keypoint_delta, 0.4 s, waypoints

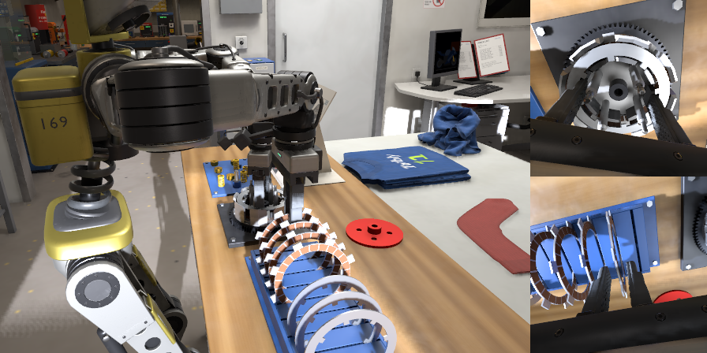R 43 325 643, 0 100 0, -24 0 97, 22. L -12 400 873, -1 100 1, 16 -1 99, 79. Base. Camera 468, -1 37 93, 100 2 0

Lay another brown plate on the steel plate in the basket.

R500500500495500521505500479 L500500500499500495501500505 B500500500
